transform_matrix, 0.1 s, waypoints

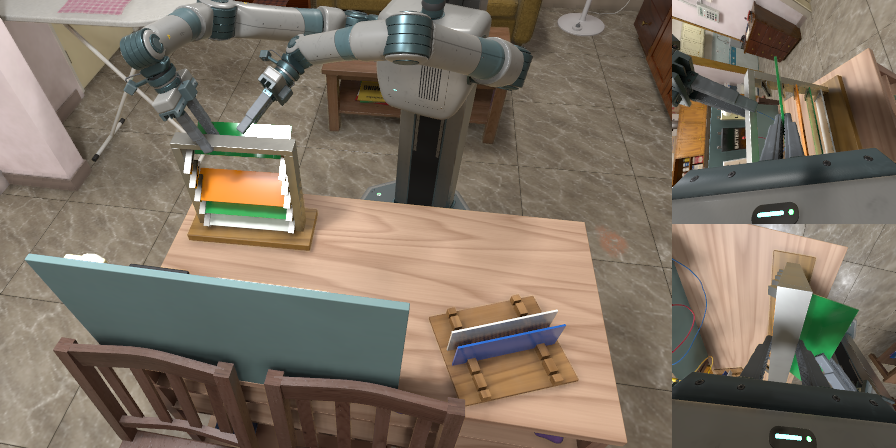R 680 -331 331, -11 33 -94, -94 -35 -1, 44. L 571 -316 295, 83 -27 -48, -54 -20 -82, 4. Base. Camera 1347 416 1110, -56 -33 -76, -47 88 -4
right matrix: 0.328 -0.938 -0.113 0.680 -0.877 -0.347 0.332 -0.331 -0.351 -0.010 -0.936 0.331; gripper: 0.044
left matrix: -0.121 -0.539 0.833 0.571 -0.943 -0.201 -0.267 -0.316 0.311 -0.818 -0.484 0.295; gripper: 0.004
base: 0.000 0.000 0.000

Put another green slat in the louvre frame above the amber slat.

right matrix: 0.321 -0.939 -0.120 0.681 -0.882 -0.343 0.322 -0.333 -0.344 0.002 -0.939 0.323; gripper: 0.033
left matrix: -0.122 -0.549 0.827 0.583 -0.942 -0.198 -0.270 -0.309 0.312 -0.812 -0.493 0.286; gripper: 0.000
base: 0.000 0.001 -0.001
